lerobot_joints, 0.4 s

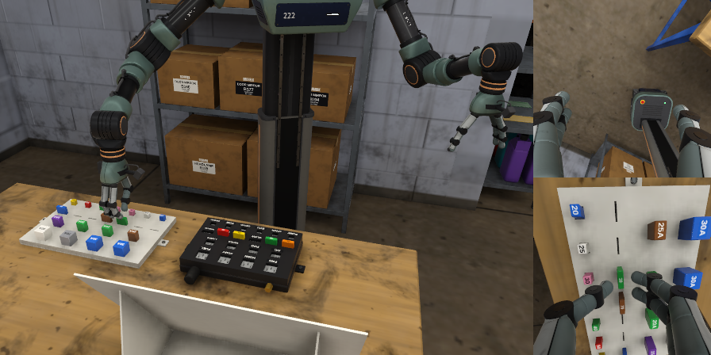R joints -4 50 69 52 -68 13, 382 -602 47, 7 -4 -100, 87 -48 8, 23, tips 0 -20 145, 12 19 147, -12 20 147. L joints 22 20 93 21 -115 91, 511 352 204, 0 0 -100, 0 -100 0, 126, tips 0 75 145, 12 -74 147, -12 -74 147. Torso joints 916. Base. Camera 1396 -466 678, -85 22 -48, 24 97 1
{"right_j1.pos": -4.0, "right_j2.pos": 50.2, "right_j3.pos": 68.8, "right_j4.pos": 52.5, "right_j5.pos": -67.9, "right_j6.pos": 12.5, "right_grip.pos": 18, "right_thumb_x.pos": 0.0, "right_thumb_y.pos": -20.0, "right_thumb_z.pos": 145.1, "right_index_x.pos": 11.5, "right_index_y.pos": 19.5, "right_index_z.pos": 146.6, "right_middle_x.pos": -11.5, "right_middle_y.pos": 19.8, "right_middle_z.pos": 146.7, "left_j1.pos": 22.1, "left_j2.pos": 20.2, "left_j3.pos": 93.0, "left_j4.pos": 20.7, "left_j5.pos": -114.9, "left_j6.pos": 91.1, "left_grip.pos": 100, "left_thumb_x.pos": 0.0, "left_thumb_y.pos": 75.2, "left_thumb_z.pos": 145.4, "left_index_x.pos": 11.5, "left_index_y.pos": -74.1, "left_index_z.pos": 146.5, "left_middle_x.pos": -11.5, "left_middle_y.pos": -74.1, "left_middle_z.pos": 146.5, "t1.pos": 916.0, "forward.pos": 0.0, "left.pos": 0.0, "turn_left.pos": 0.0}

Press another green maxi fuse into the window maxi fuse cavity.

{"right_j1.pos": -3.8, "right_j2.pos": 49.8, "right_j3.pos": 68.7, "right_j4.pos": 51.9, "right_j5.pos": -67.9, "right_j6.pos": 12.5, "right_grip.pos": 14, "right_thumb_x.pos": 0.0, "right_thumb_y.pos": -17.0, "right_thumb_z.pos": 145.1, "right_index_x.pos": 11.5, "right_index_y.pos": 15.5, "right_index_z.pos": 146.6, "right_middle_x.pos": -11.5, "right_middle_y.pos": 14.8, "right_middle_z.pos": 146.7, "left_j1.pos": 22.1, "left_j2.pos": 20.2, "left_j3.pos": 93.0, "left_j4.pos": 20.7, "left_j5.pos": -114.9, "left_j6.pos": 91.1, "left_grip.pos": 100, "left_thumb_x.pos": 0.0, "left_thumb_y.pos": 75.2, "left_thumb_z.pos": 145.4, "left_index_x.pos": 11.5, "left_index_y.pos": -74.1, "left_index_z.pos": 146.5, "left_middle_x.pos": -11.5, "left_middle_y.pos": -74.1, "left_middle_z.pos": 146.5, "t1.pos": 916.0, "forward.pos": -0.1, "left.pos": -0.1, "turn_left.pos": 0.0}
